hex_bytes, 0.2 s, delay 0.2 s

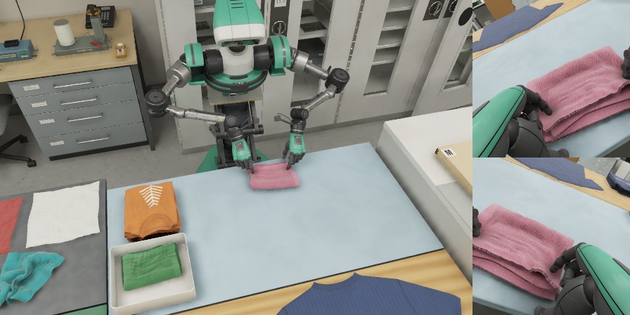R 58 1252 1180, 30 95 1, 14 -3 -99, 36, tips 14 12 125, 15 83 125, 6 43 74, -10 40 66, -21 39 60. L 216 1252 1203, -28 96 -7, -15 3 99, 37, tips 15 -11 125, 15 -83 126, 6 -43 75, -10 -40 66, -21 -39 59. Base. Camera 2077, 0 71 70, 100 1 0

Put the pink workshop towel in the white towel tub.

7F779C7FA8047FA7D8A2F8008008008008008008008008008008008008008008008098897FF8148037DBA24800800800800800800800800800800800800800800800800800800
